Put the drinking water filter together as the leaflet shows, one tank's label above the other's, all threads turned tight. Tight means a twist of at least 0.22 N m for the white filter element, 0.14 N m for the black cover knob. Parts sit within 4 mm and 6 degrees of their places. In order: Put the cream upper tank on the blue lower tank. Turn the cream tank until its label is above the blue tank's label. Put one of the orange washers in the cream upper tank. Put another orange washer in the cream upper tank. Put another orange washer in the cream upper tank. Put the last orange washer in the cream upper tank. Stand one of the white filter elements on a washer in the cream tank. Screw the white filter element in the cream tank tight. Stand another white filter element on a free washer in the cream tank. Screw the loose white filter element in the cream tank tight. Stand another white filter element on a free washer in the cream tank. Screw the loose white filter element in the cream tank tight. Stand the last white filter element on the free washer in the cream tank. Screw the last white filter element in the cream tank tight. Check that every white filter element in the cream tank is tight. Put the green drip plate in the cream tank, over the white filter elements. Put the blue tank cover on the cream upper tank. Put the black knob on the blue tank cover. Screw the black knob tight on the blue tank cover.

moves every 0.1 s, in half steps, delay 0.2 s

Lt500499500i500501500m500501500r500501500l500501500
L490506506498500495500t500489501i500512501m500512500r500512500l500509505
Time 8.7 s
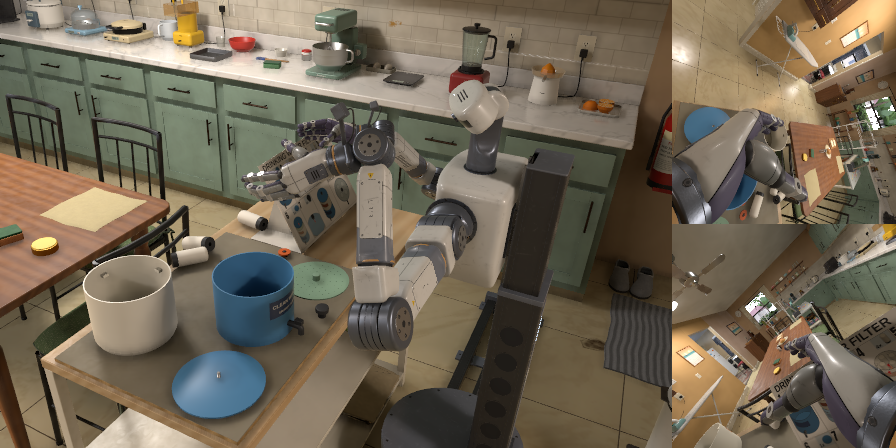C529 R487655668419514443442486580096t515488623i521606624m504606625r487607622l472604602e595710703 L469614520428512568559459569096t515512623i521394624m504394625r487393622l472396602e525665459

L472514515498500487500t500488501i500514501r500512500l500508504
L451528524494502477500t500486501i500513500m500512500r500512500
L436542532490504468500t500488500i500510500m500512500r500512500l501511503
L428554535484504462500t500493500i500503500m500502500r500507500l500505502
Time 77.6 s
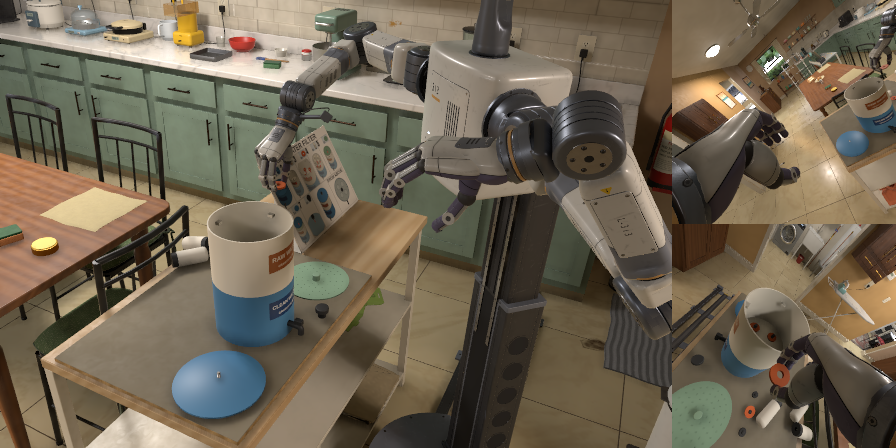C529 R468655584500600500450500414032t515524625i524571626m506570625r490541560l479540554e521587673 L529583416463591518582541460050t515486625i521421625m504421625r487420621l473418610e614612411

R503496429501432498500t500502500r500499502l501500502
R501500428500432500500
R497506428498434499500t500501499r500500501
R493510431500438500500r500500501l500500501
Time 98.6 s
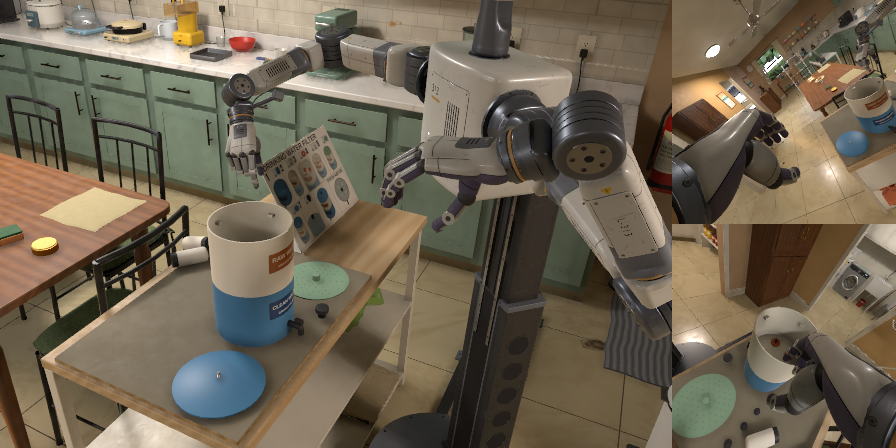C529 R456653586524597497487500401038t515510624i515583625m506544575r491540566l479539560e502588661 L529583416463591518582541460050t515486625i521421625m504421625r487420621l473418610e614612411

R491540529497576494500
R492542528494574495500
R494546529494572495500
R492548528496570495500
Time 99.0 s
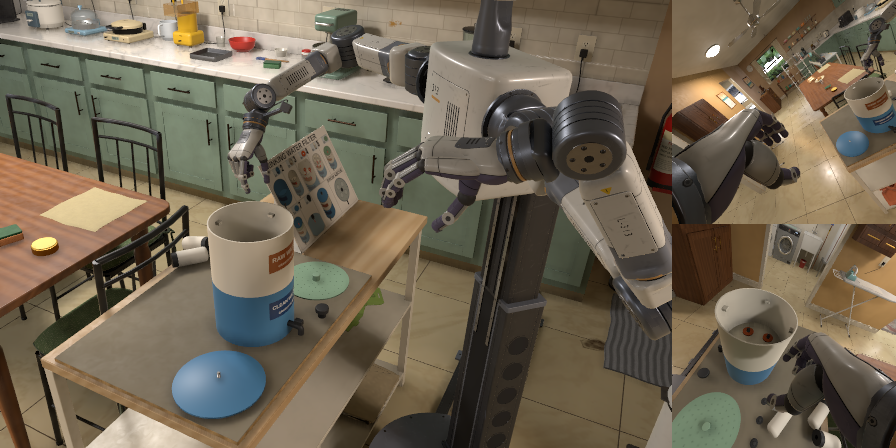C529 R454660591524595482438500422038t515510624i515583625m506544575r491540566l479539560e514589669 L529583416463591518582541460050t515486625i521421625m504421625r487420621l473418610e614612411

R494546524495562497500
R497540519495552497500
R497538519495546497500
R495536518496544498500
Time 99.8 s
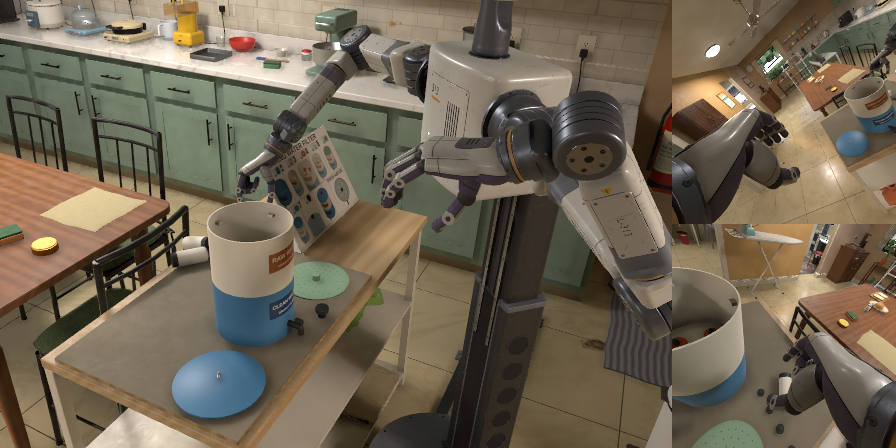C529 R452678599506592462401501487038t515510624i515583625m506544575r491540566l479539560e521590673 L529583416463591518582541460050t515486625i521421625m504421625r487420621l473418610e614612411

R496560525493560501500e484534487
R496566525492566503500
R499572529494568503500
R497574528493568505500
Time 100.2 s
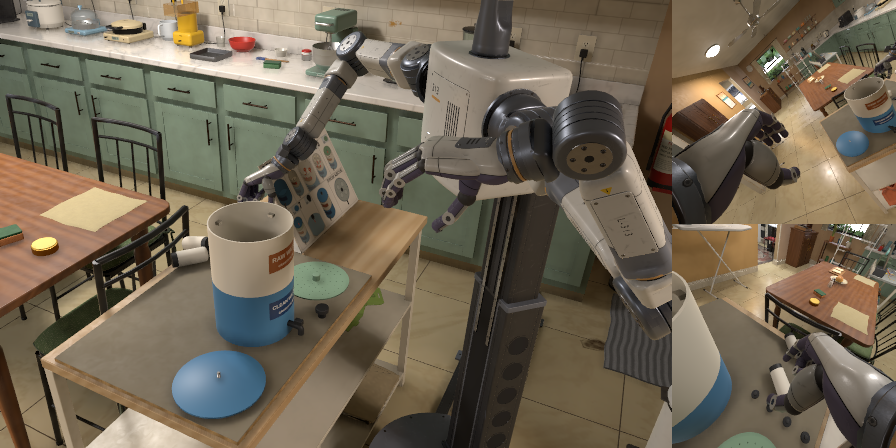C529 R451688604491591459403501524038t515510624i515583625m506544575r491540566l479539560e519594672 L529583416463591518582541460050t515486625i521421625m504421625r487420621l473418610e614612411

R499576529493566505500
R500578527495564504500
R500574525497560505500
R501560521498550504500
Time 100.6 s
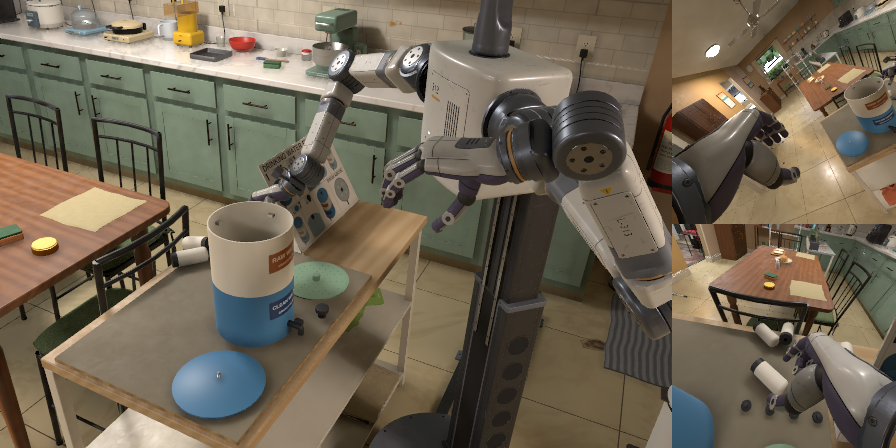C529 R450703610469588464424500565038t515510624i515583625m506544575r491540566l479539560e514606667 L529583416463591518582541460050t515486625i521421625m504421625r487420621l473418610e614612411

R499544515498536504500
R500524509499520502500
R501510503500508500500
hold
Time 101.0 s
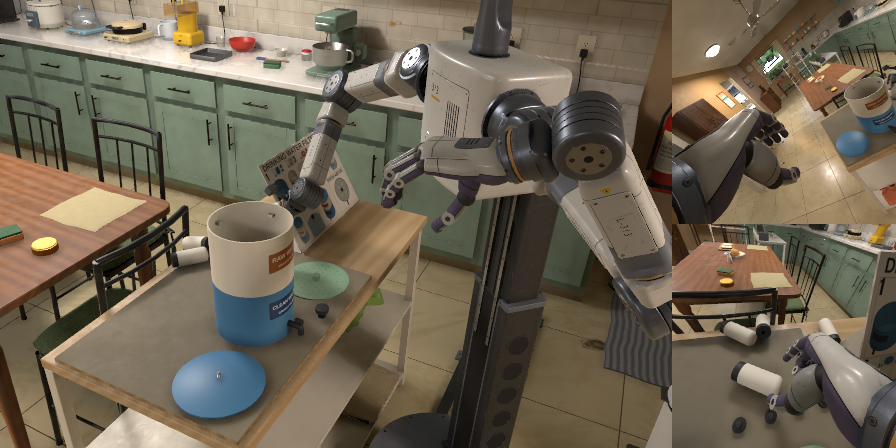C529 R449714614457587474448500585038t515510624i515583625m506544575r491540566l479539560e510618659 L529583416463591518582541460050t515486625i521421625m504421625r487420621l473418610e614612411

hold
R490524497e509526491
R483548493e515550481
R483562493e516560474
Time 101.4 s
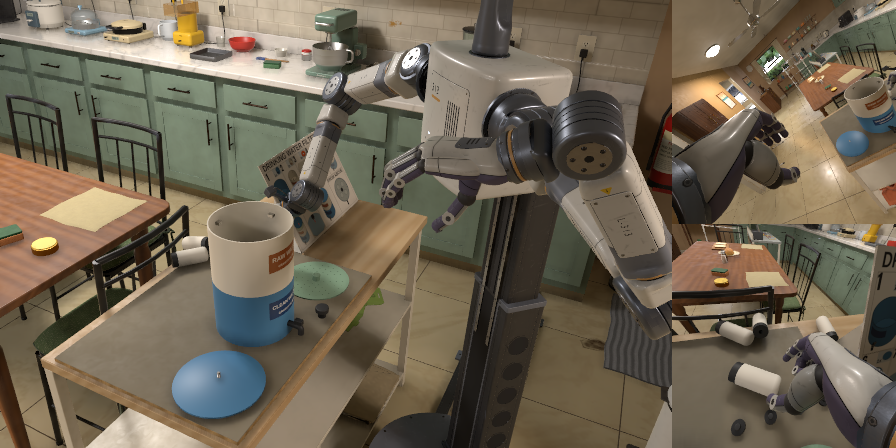C529 R449715614457587475450500587038t515510624i515583625m506544575r491540566l479539560e510620658 L529583416463591518582541460050t515486625i521421625m504421625r487420621l473418610e614612411

R485558494e514554473
R491550495e515546476
R496540498e516536481
R500522500e512522490
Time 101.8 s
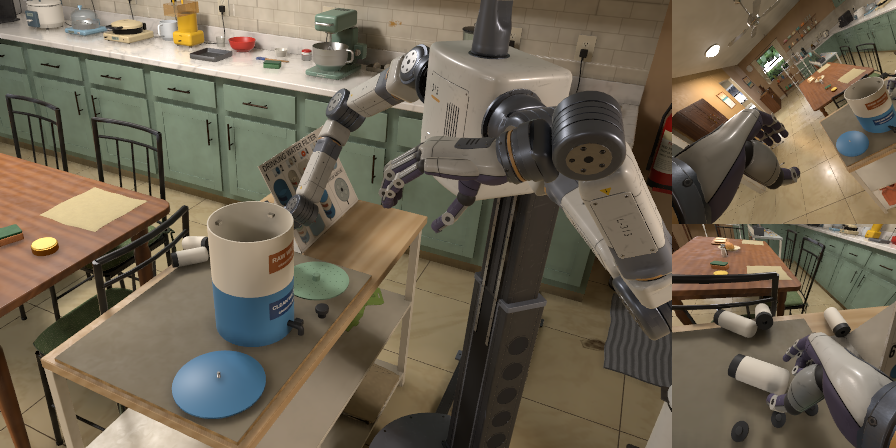C529 R445728613457587475450500586038t515510624i515583625m506544575r491540566l479539560e513632653 L529583416463591518582541460050t515486625i521421625m504421625r487420621l473418610e614612411

hold
hold
R500500500t500505500i500495500
hold
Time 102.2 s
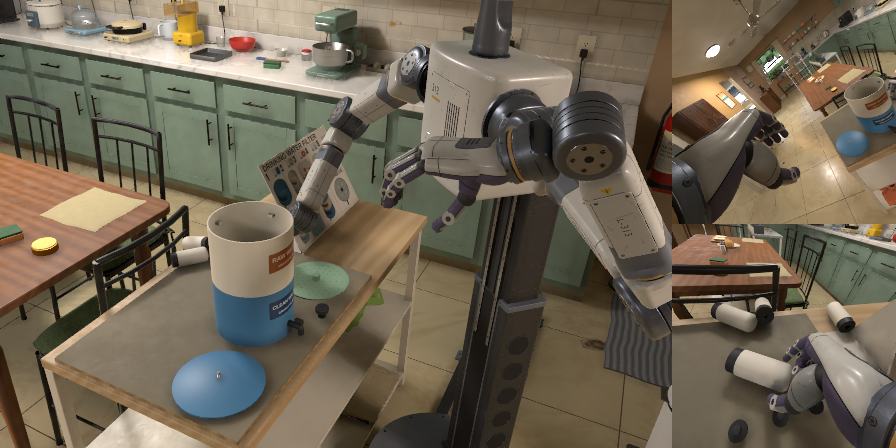C529 R445731613457587475450500586038t515510624i515583625m506544575r491540566l479539560e515635651 L529583416463591518582541460050t515486625i521421625m504421625r487420621l473418610e614612411

Rt500505500i500495500
Rt500504500i500495500
Rt500504500i500495500
Ri500495500
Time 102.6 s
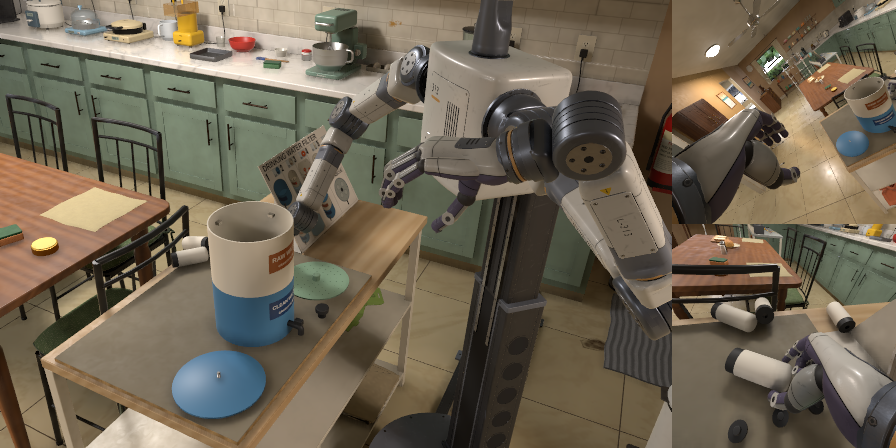C529 R445731613457587475450500586031t515515624i515578625m506544575r491540566l479539560e515635651 L529583416463591518582541460050t515486625i521421625m504421625r487420621l473418610e614612411

Rt500504500i500495500
Rt500502500i500498500m500500499l500500499
Rt500505499i500495499m500500497r499500498l500500497
Rr500500497l501500497
Rt500507499i500493499m500500497
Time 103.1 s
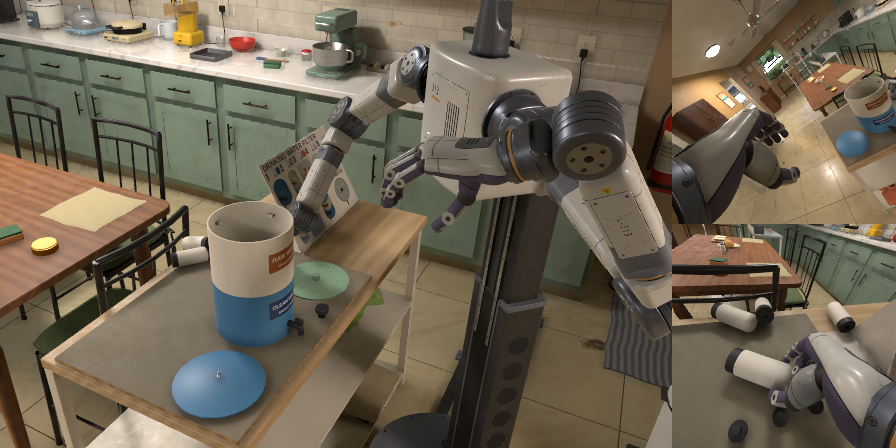C529 R445731613457587475450500586027t515517625i515574626m506544574r491540566l479539560e515635651 L529583416463591518582541460050t515486625i521421625m504421625r487420621l473418610e614612411

Ri501494499m500500497r500500497l501501498
Rm500500497r500500497l500500498
Rm500500497l500500498
R496488498
R490466493502500496500m500500498r500501498l500501499e503492508
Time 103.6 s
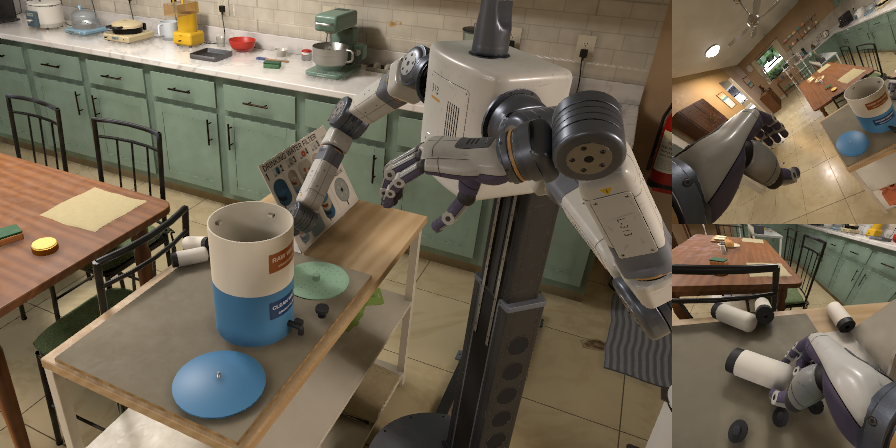C529 R445731613457587475450500586026t515518624i515574625m506544569r490540561l479540556e515635651 L529583416463591518582541460050t515486625i521421625m504421625r487420621l473418610e614612411

R477448488503500495500e500488509
R470444484503500495500e489486503
R461446480505500496500
R457454475504500493500
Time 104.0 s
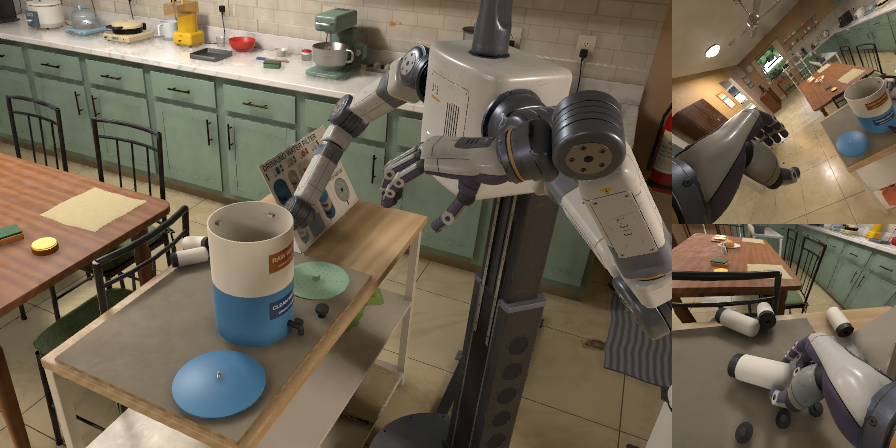C529 R443724611459588476450500586026t514518624i515574625m506544567r491541559l479540554e514633653 L529583416463591518582541460050t515486625i521421625m504421625r487420621l473418610e614612411

R452466471504500493500
R447476468503500495500
R449488469503500495500
R449494471
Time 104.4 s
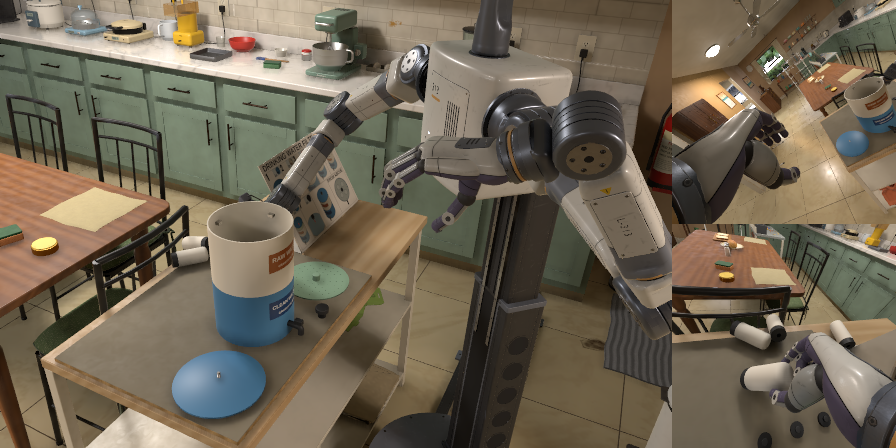C529 R435716607462590478450500586026t514518624i515574625m506544567r491541559l479540554e510632651 L529583416463591518582541460050t515486625i521421625m504421625r487420621l473418610e614612411

R462490478
R480474490e485490494
R495468497t502506499r499501500e491482509
R501478503
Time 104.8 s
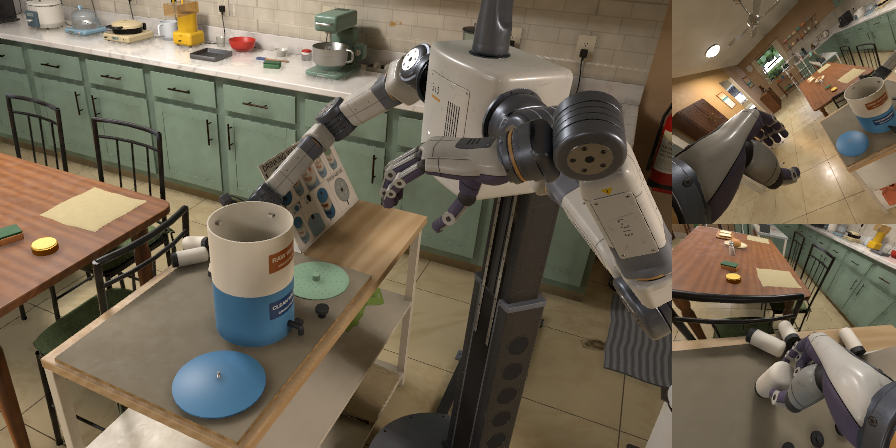C529 R425714601465591479450500586026t514518624i515574625m506544567r491541559l479540554e505634644 L529583415463591518582541460050t515486625i521421625m504421625r487420621l473418610e614612411

R503492499
hold
hold
hold
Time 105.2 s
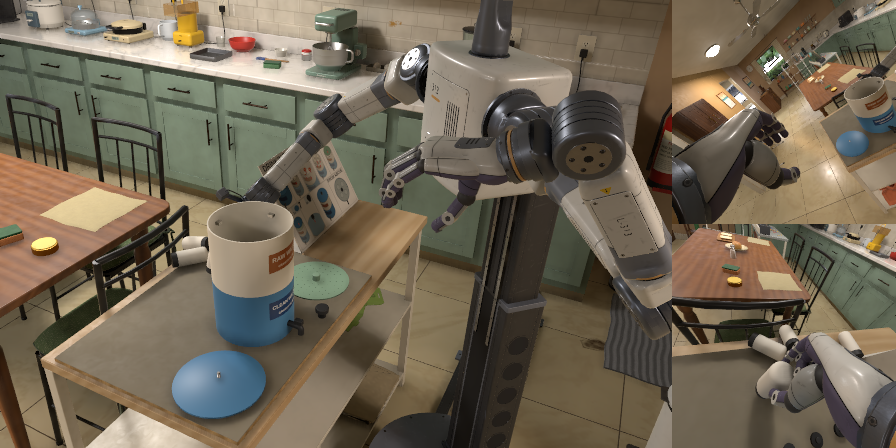C529 R425710601465591479450500586026t515518624i515574625m506544567r490542559l478540554e504631645 L529583416463591518582541460050t515486625i521421625m504421625r487420621l473418610e614612411

hold
R502472501501494498500t501510499i501491499m500501499r500500499l500501499
R503444499504488497500t501511499i501490499m500501498r500501498l500501498
R501412498505482496500m500500497
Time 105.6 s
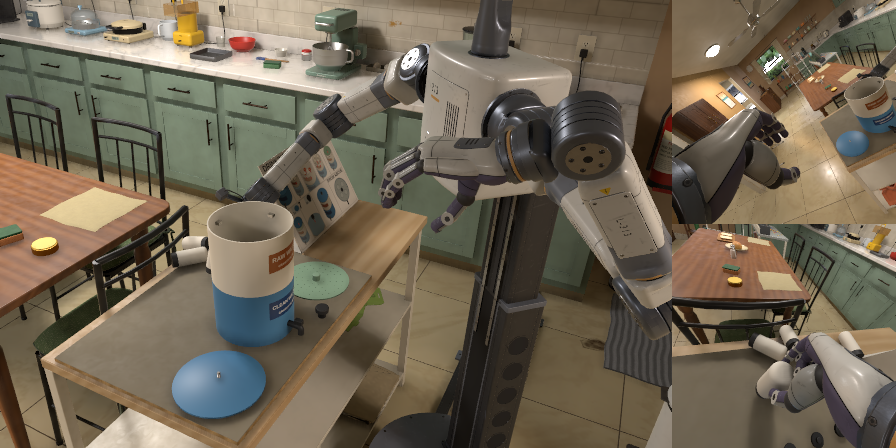C529 R424710601465591479450500586026t515518624i515574625m506544567r490542559l478540554e504631645 L529583416463591518582541460050t515486625i521421625m504421625r487420621l473418610e614612411

R504394493504476493500m500500497r500501498l500500498
R505380491504472493500e500434543
R506376488505468494500i501489498e499430540
R507378481508468493500e499438531
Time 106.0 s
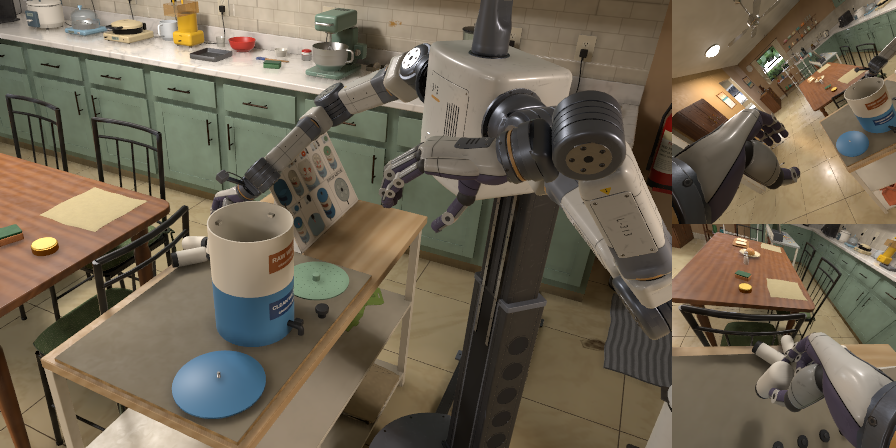C529 R425691600471593477438500578025t515519624i515574626m506544563r490543557l478541552e505620654 L529583416463591518582541460050t515486625i521421625m504421625r487420621l473418610e614612411

R508378475508466493500e498446521
R509380469508466493500e498452517
R511384465508464493500e494458511
R516390456508462493500e488466501
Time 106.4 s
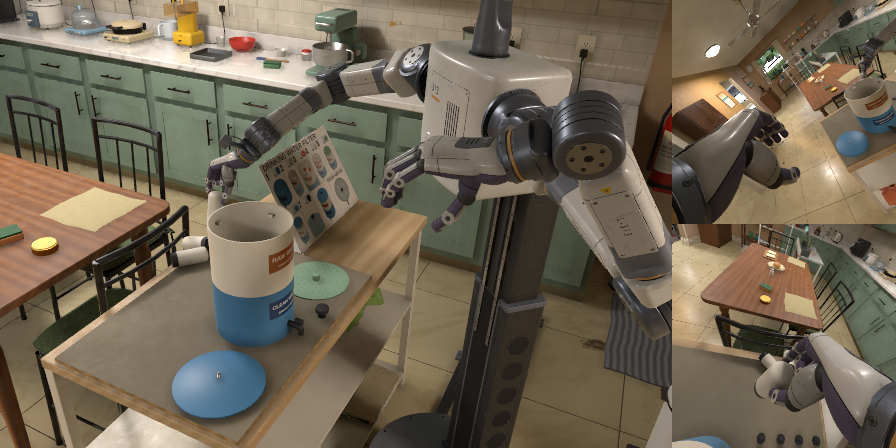C529 R427669596480595477423499564025t515519625i515574626m506545563r490543556l478541551e504611658 L529583416463591518582541460050t515486625i521421625m504421625r487420621l473418610e614612411

R521394448510460494500e481472493
R524404436510460494500e472480481
R528414429512458495500e466486474
R534430416511458497500e460490464
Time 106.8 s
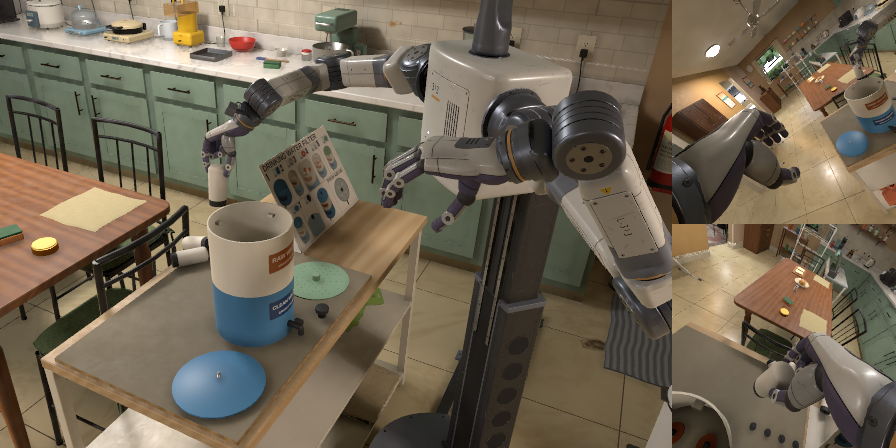C529 R431644587491598480408500539025t515519625i515574626m506545563r490543556l478541551e501602658 L529583416463591518582541460050t515486625i521421625m504421625r487420621l473418610e614612411

R541444409513458498500e454494454
R546462402513458498500e452500446
R551478398512458499500e452506437
R556496396512460499500e455508436
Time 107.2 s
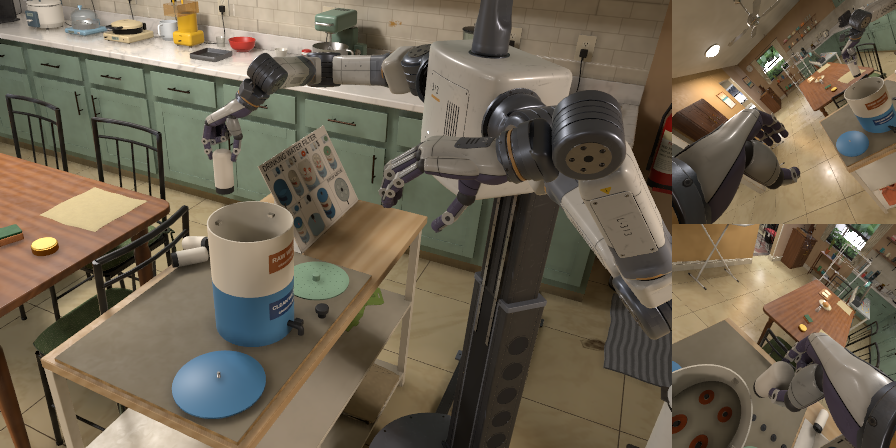C529 R438632572498599486401500514025t516519625i515574626m506545563r490543556l478541551e494601652 L529583416463591518582541460050t515486625i521421625m504421625r487420621l473418610e614612411

R561510396511462501500e457510430
R560518403511466501500e462514430
R559524409508468502500t499510498m500501500r500500499e468516431
R548524430506476501500
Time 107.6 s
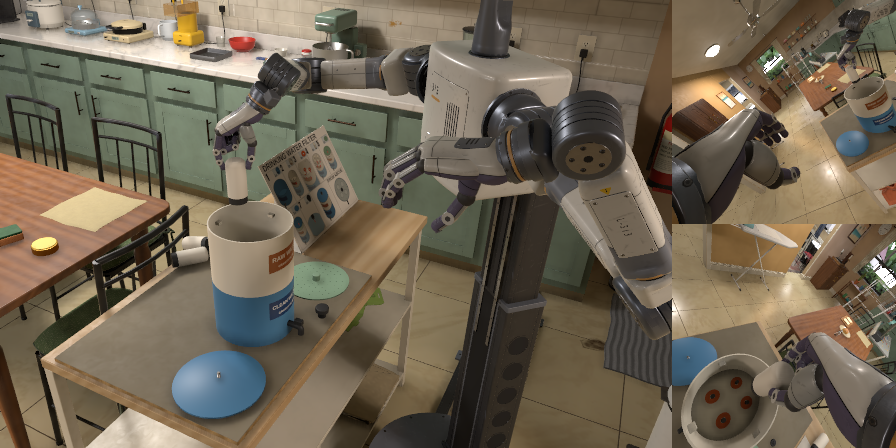C529 R449630552501600494401500486025t516519625i515574626m506545563r490543556l478541551e485603639 L529583416463591518582541460050t515486625i521421625m504421625r487420621l473418610e614612411

R537518451504482502500
R519510476
hold
hold
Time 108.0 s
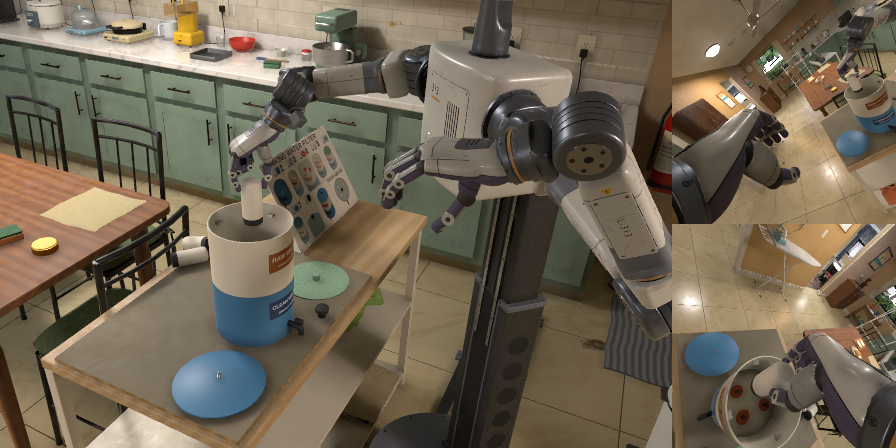C529 R459635537500600500405500468026t515519624i515574626m506545563r490543556l478541551e480606627 L529583415463591518582541460050t515486625i521421625m504421625r487420621l473418610e614612411

hold
R500498500
R501512498
R500538500496500498500
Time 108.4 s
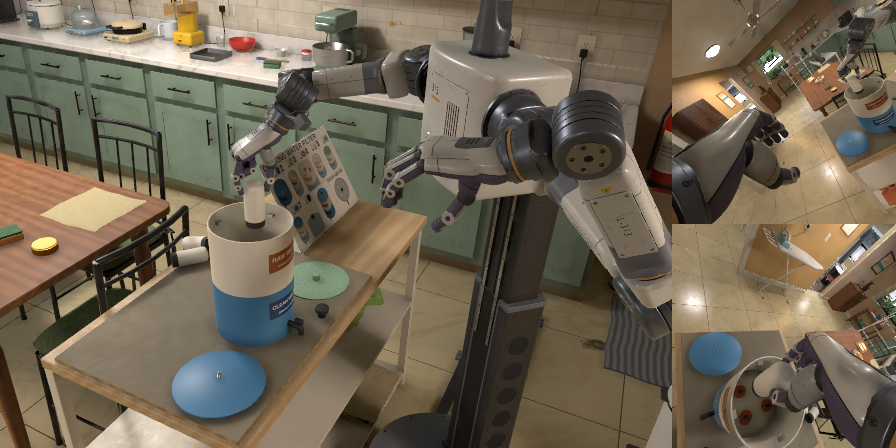C529 R460636536500600500406500467026t514519624i515574626m506545563r490543556l478541551e479606626 L529583416463591518582541460050t515486625i521421625m504421625r487420621l473418610e614612411

R499562502495500497500
R497574505493500496500
R498578504492500498500
R498580504492500498500e523532521
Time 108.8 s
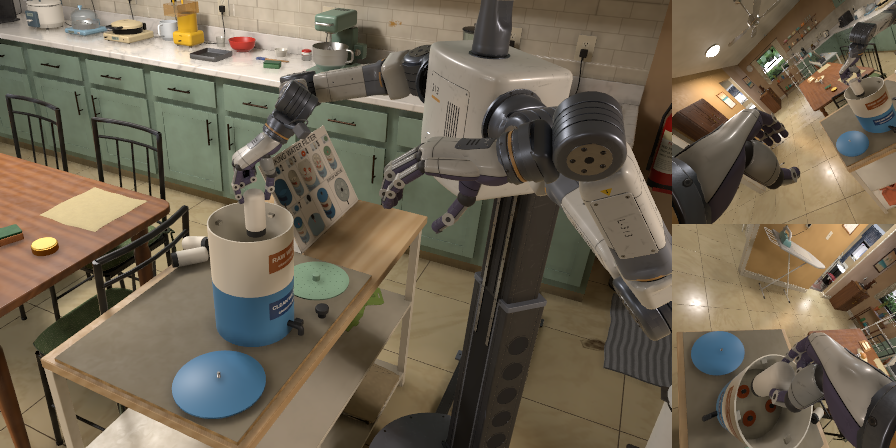C529 R459642536501600498406500467026t514519624i515574626m506545563r490543556l478541551e481610628 L529583415463591518582541460050t515486625i521421625m504421625r487420621l473418610e614612411

R499574502492500498500e521528520
R499566502492500498500e519522516
R499548502t502510499e515520510
R499524502498500499500
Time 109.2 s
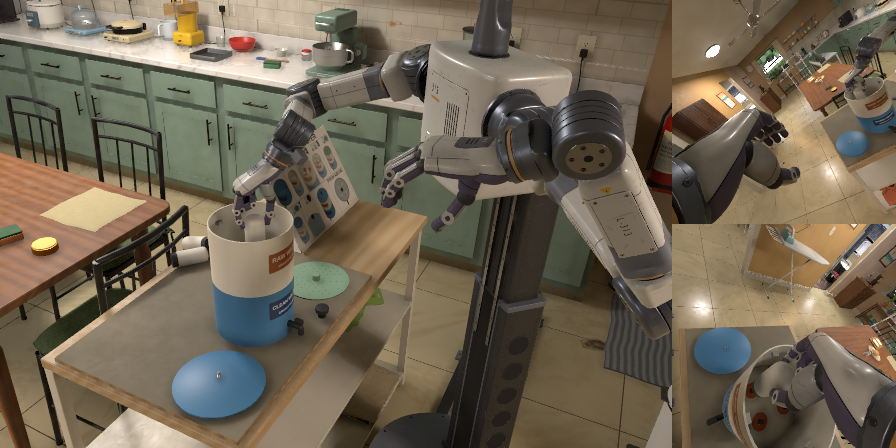C529 R459659536503600492406500467026t514519624i515574626m506545563r490543556l478541551e486617632 L529583416463591518582541460050t515486625i521421625m504421625r487420621l473418610e614612411

hold
hold
hold
hold
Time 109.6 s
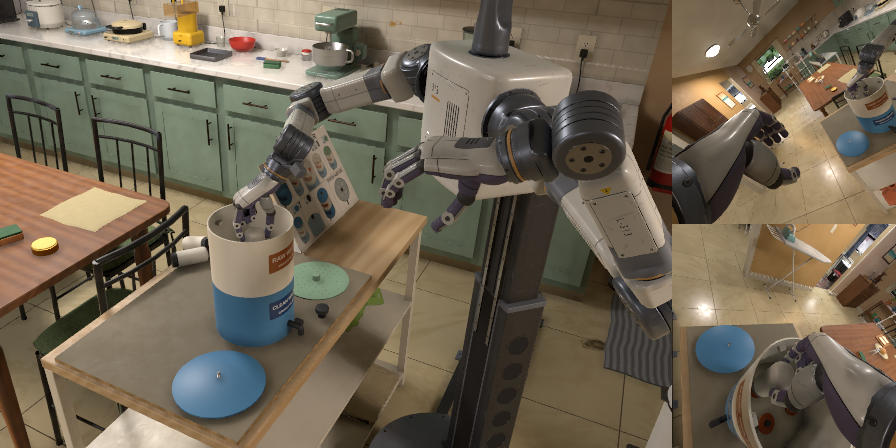C529 R459665536504599490406500467026t515518625i515573626m506545563r490543556l478541551e488619633 L529583416463591518582541460050t515486625i521421625m504421625r487420621l473418610e614612411

R501496498
hold
hold
hold
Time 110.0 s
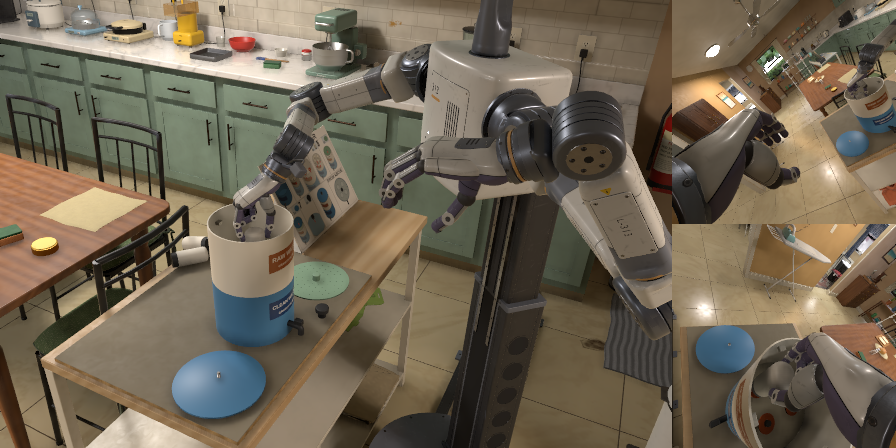C529 R459665536504599490406500467026t515518625i515573626m506545563r490543556l478541551e488619633 L529583416463591518582541460050t515486625i521421625m504421625r487420621l473418610e614612411

R501518503
R499536506497500501500
R499532506
Rt499510498
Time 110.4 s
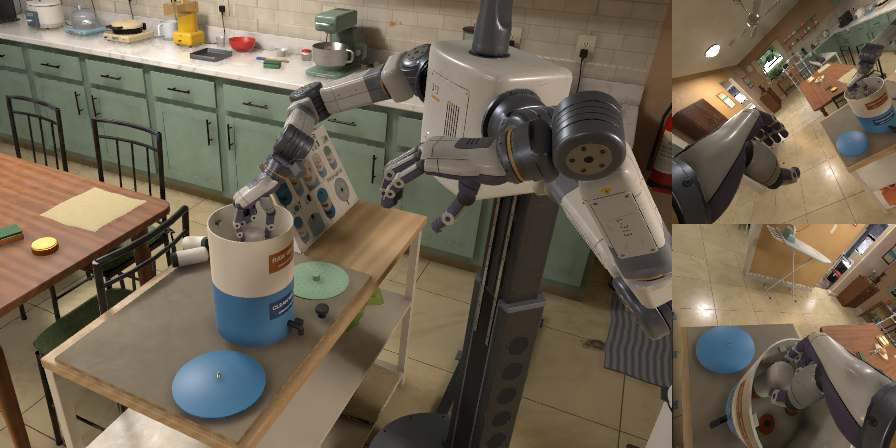C529 R459666536504599490406500467026t516519625i515573626m506545563r490543556l478541551e488620633 L529583416463591518582541460050t515486625i521421625m504421625r487420621l473418610e614612411

hold
hold
R502502501
R502506501
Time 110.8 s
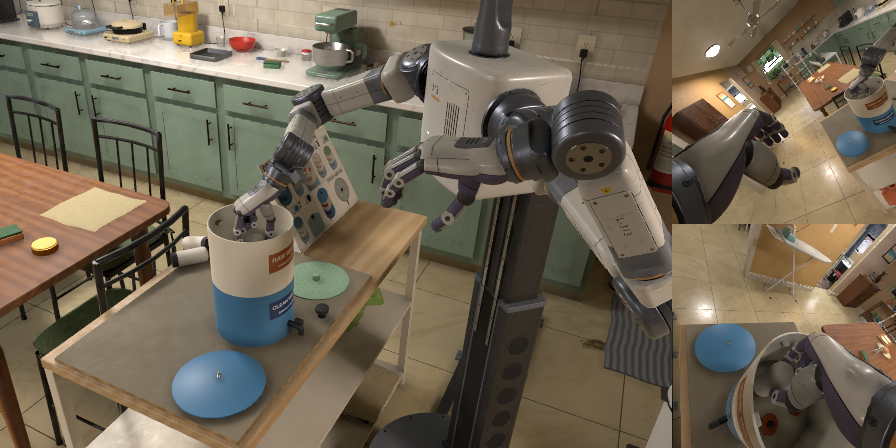C529 R459670537503599489406500467026t515519624i515573626m506545563r490543556l478541551e489621634 L529583416463591518582541460050t515486625i521421625m504421625r487420621l473418610e614612411

R502510501
R500510500
R501510498t502510499
R504512497
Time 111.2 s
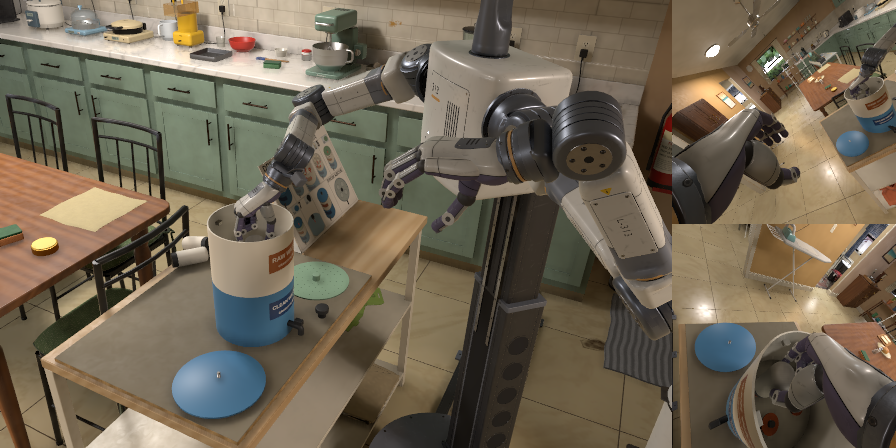C529 R459671537503599489406500467026t514519624i515573626m506545563r490543556l478541551e490622634 L529583416463591518582541460050t515486625i521421625m504421625r487420621l473418610e614612411

R504512497
hold
hold
hold
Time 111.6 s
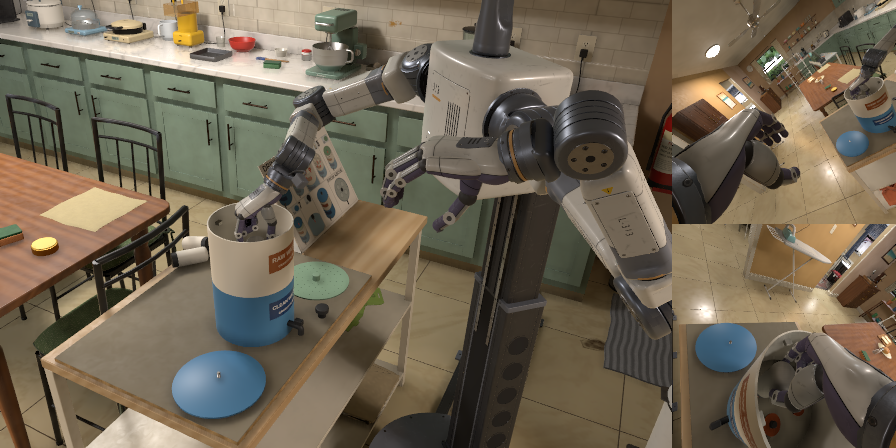C529 R459672536503599489406499467026t515518624i515573625m506545563r490543556l478541551e490623634 L529583416463591518582541460050t515486625i521421625m504421625r487420621l473418610e614612411

R498494504504502497500
R497480505
R496480503
hold
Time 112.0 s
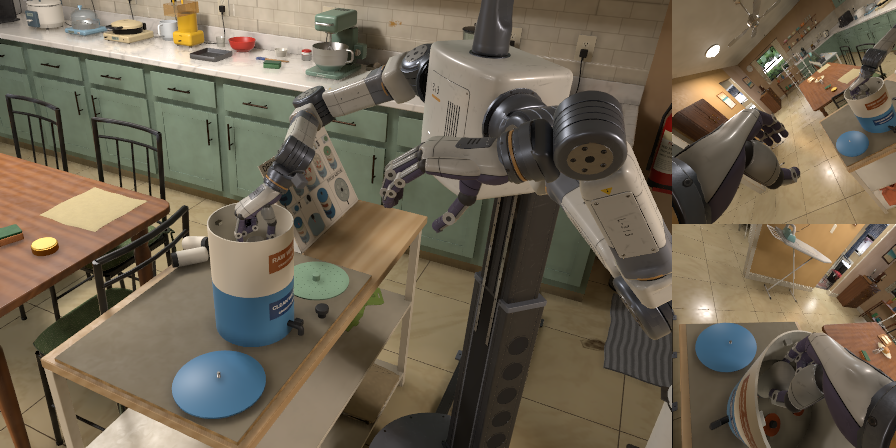C529 R459671537503599490406500467026t515518624i515573625m506545563r490543556l478541551e490622634 L529583416463591518582541460050t515486625i521421625m504421625r487420621l473418610e614612411

hold
hold
hold
R500498500
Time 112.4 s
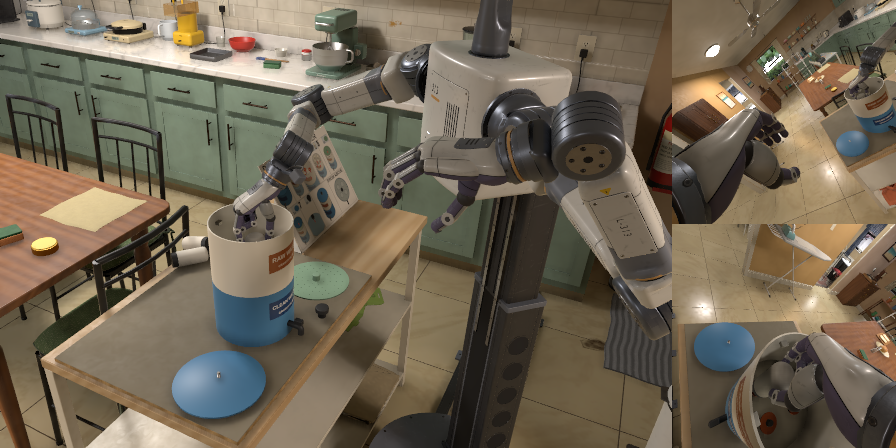C529 R459669537504599490405501467026t515518625i515573625m506545563r490543556l478541551e489621634 L529583416463591518582541460050t515486625i521421625m504421625r487420621l473418610e614612411

hold
R499500497
R500504496
R500506496
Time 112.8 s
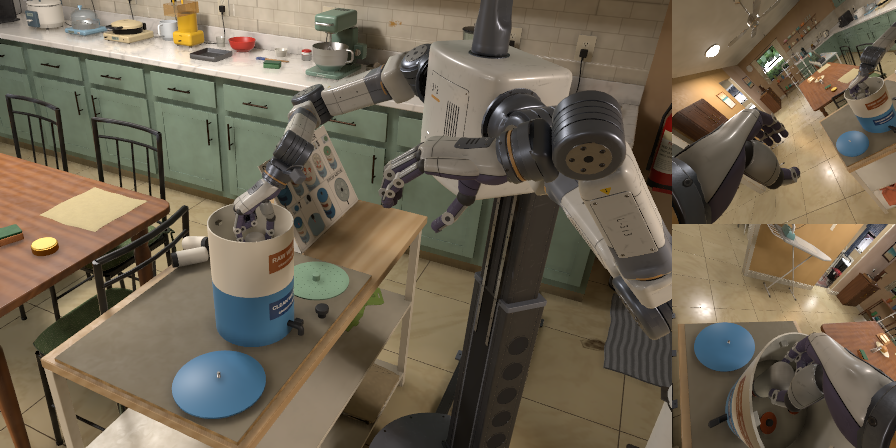C529 R459669537504599490405501467026t515518625i515573625m506545563r490543556l478541551e489621634 L529583416463591518582541460050t515486625i521421625m504421625r487420621l473418610e614612411

R501508498
R500510500
R500512500
R502512501
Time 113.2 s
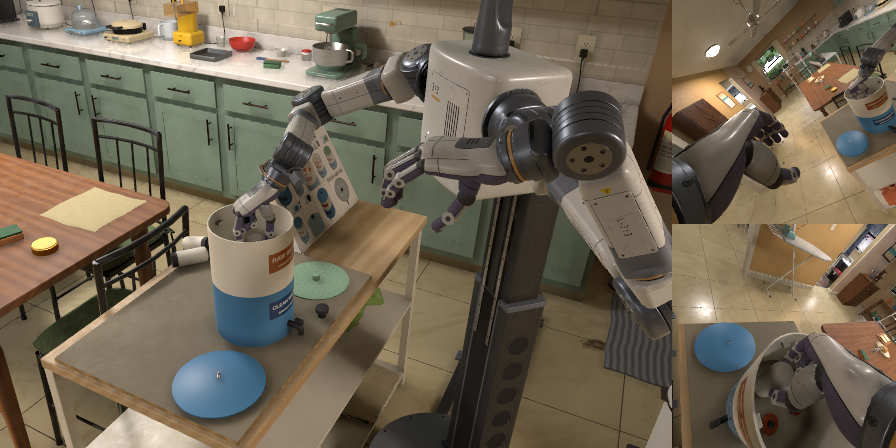C529 R459671536504599490405501467026t515518625i515573625m506545563r490543556l478541551e489622633 L529583416463591518582541460050t515486625i521421625m504421625r487420621l473418610e614612411

R503510499
R503506499
hold
Rt500512498i501491498
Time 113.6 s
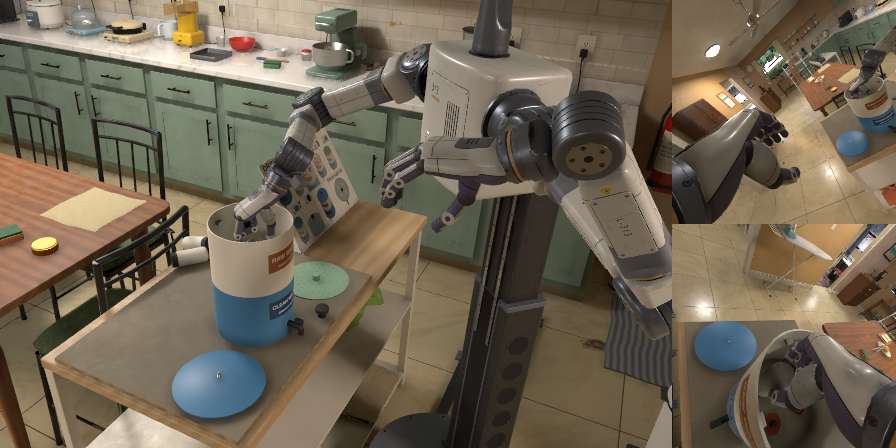C529 R459673536504599490405501467026t515518625i515573625m506545563r490543556l478541551e490623633 L529583416463591518582541460050t515486625i521421625m504421625r487420621l473418610e614612411

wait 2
Rt500505499i501495499
R500502500t500499500i500499500
Rt500497500i500502500
Rt500496500i500504500
R500502500t500494500i500507500m500499503r500499502l500500501
Rt500496500i500506500m500499506r500497503l501497503e496492500
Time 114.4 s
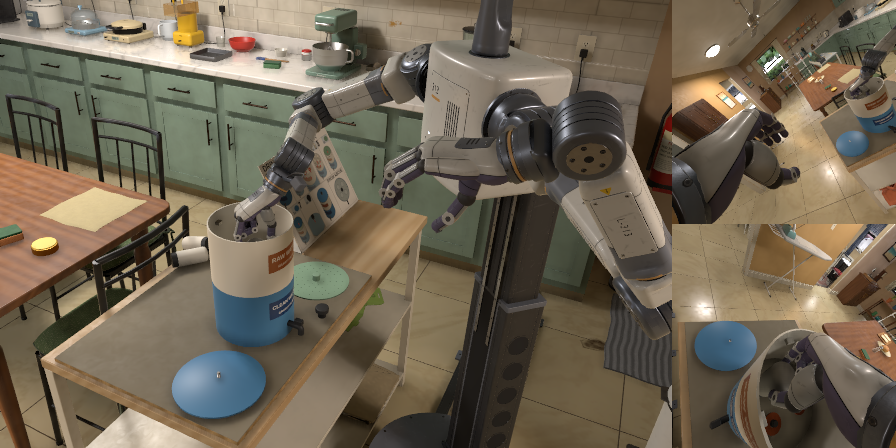C529 R459673536504599490405501467029t515516625i515575625m506545563r490543556l478541551e490623633 L529583416463591518582541460050t515486625i521421625m504421625r487420621l473418610e614612411

Rt500498500r500498506l501498505
Rm500500506r500499504l501499503
R500492500504500500500m500500505r500500503l501500502
R503476499510500503500m500499505r500500502l500500502
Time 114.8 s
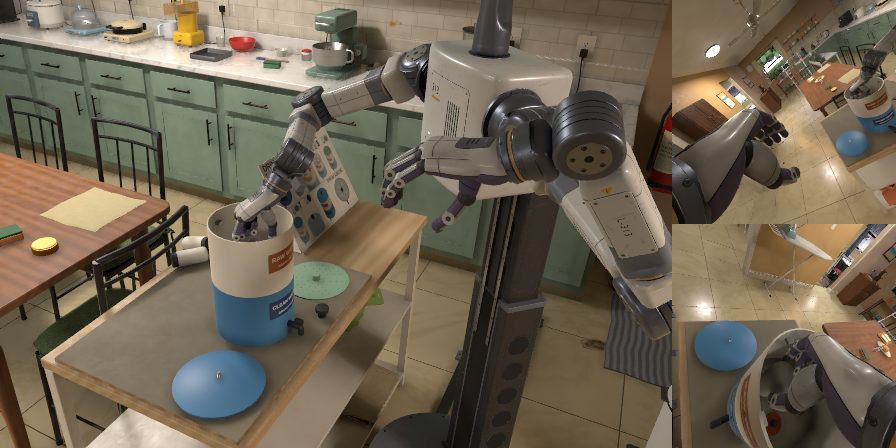C529 R459673536504599490405501467036t515512625i515581625m506544568r490540560l478539555e489622633 L529583416463591518582541460050t515486625i521421625m504421625r487420621l473418610e614612411

R504462497513500505500t500501500r500500502l500500502
R504458497512500506500r500500502
R504468497509474505500t500512500i500488500r500500503l501500503
R501484498505430503500
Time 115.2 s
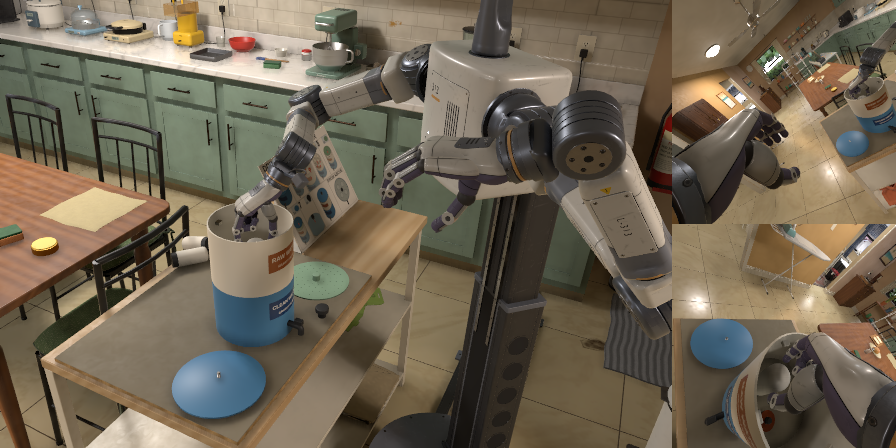C529 R459668536502600497405501468035t515512625i515581625m506543574r490540563l478539557e487621631 L529583416463591518582541460050t515486625i521421625m504421625r487420621l473418610e614612411

R499498502503402499500t500511500i500488500e505446555
R498500504500398500500t500503499i500496499
R499500502498406499500t500501500i500498500e497448528
R500500500498410499500t500503500i500497500
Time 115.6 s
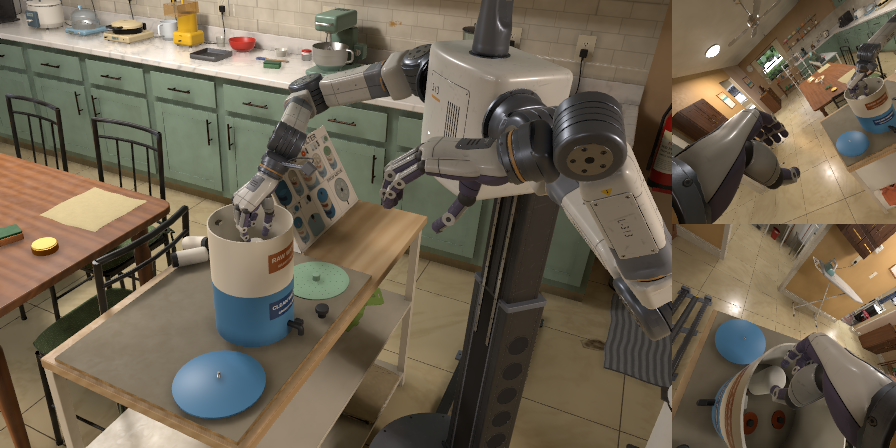C529 R460665536500600502431501427017t515524625i515569625m506543574r490540566l479539560e487614635 L529583416463591518582541460050t515486625i521421625m504421625r487420621l473418610e614612411

R498498499498414499500
R498500499498416499500t501508499i501493499l500500499
R498500499498414499500t502523493i503478493m500500497r500500498l500500498
R498500499498410499500t501507498i501494498m500500499r500500499l500500499
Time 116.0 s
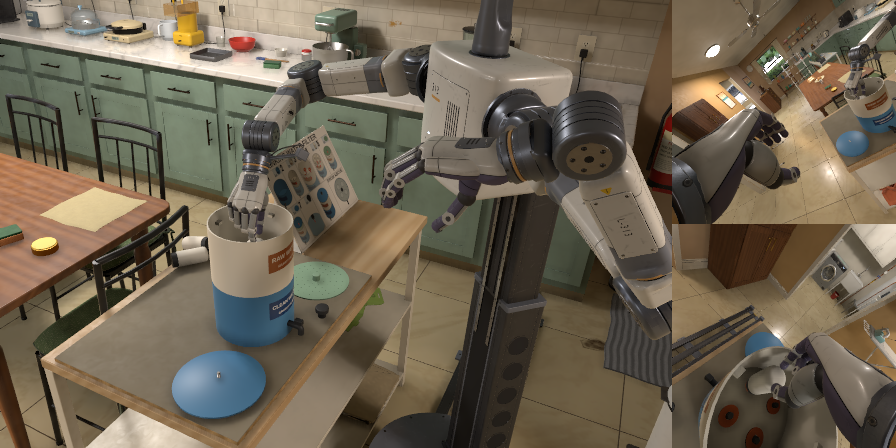C529 R460665536500600501487501401013t515527624i515566625m506543574r490540566l479539560e485606638 L529583415463591518582541460050t515486625i521421625m504421625r487420621l473418610e614612411

R501500498498404499500t499494502i499507502m500500501r500500501l500500501
R501500498500392500500
R501500498500384500500t499492502r500500501
R501498498500382500500e467494395
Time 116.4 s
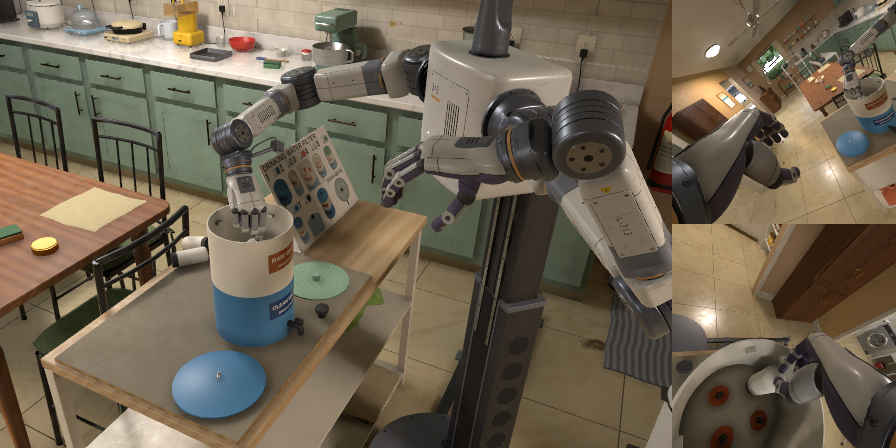C529 R460665537500600501549501413004t515533623i516561624m506543574r490540566l479539559e482608630 L529583416463591518582541460050t515486625i521421625m504421625r487420621l473418610e614612411

R501500498500380500500e468476389
R500500500502378501500
R499500502502382501500
R500500500502380501500e489464409
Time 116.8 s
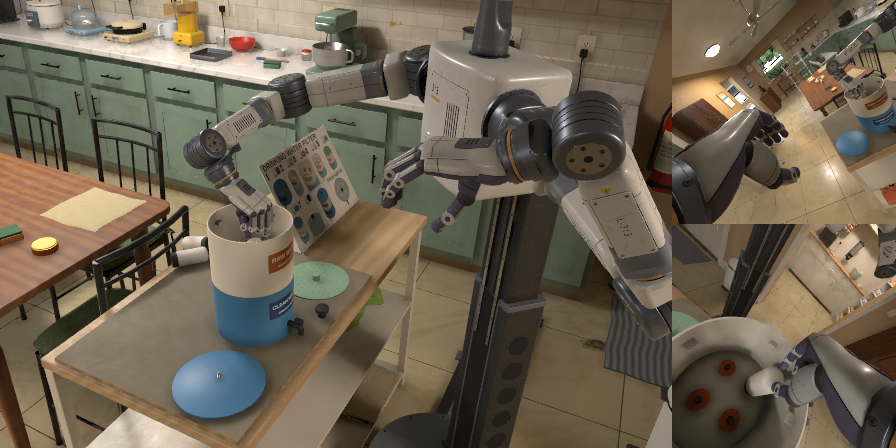C529 R460665536500600499598500478011t515528624i515565625m506543574r490540566l479539560e475607610 L529583416463591518582541460050t515486625i521421625m504421625r487420621l473418610e614612411

R498500499502380501500e489434418
R497500501501380503500e492426433
R499508502502400501500e498448452
R501522503502446501500e501484476
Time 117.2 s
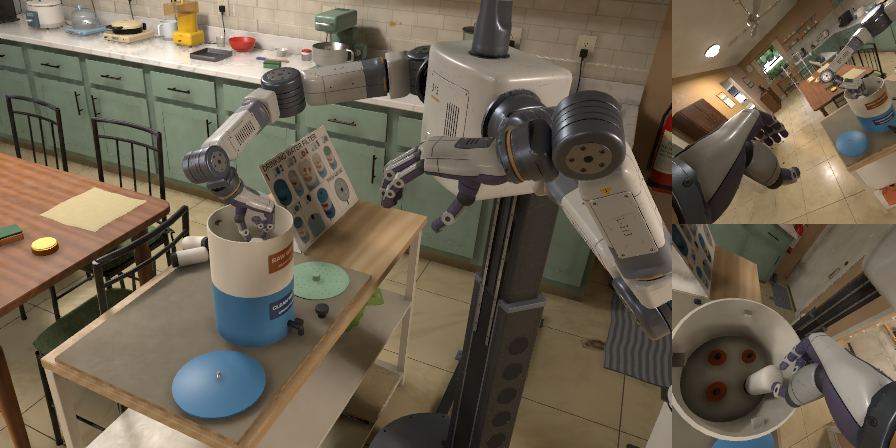C529 R460665536500600499582500558011t515528624i515565625m506543574r490540566l479539560e472599591 L529583416463591518582541460050t515486625i521421625m504421625r487420621l473418610e614612411

R499528502502504501500e503512495
R497518501500564500500e501522516
R497514501500602500500e500526538
R499512502500618500500e498526560
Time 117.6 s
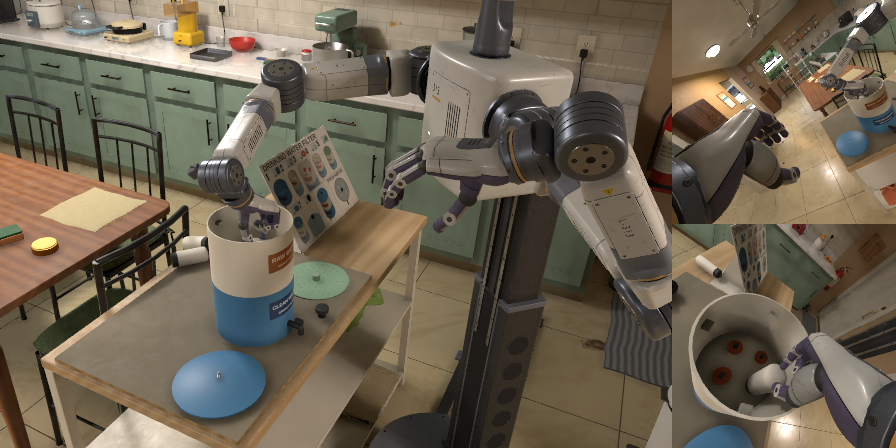C529 R460668536499600500565500576012t514528624i515566625m506543574r490540566l479539560e472594585 L529583415463591518582541460050t515486625i521421625m504421625r487420621l473418610e614612411

R499512502500622500500t502500500i499500500
R498512504498624499500
R498512504498622499500t503501500
R498510504499624497500t503501500i500499500e520512614
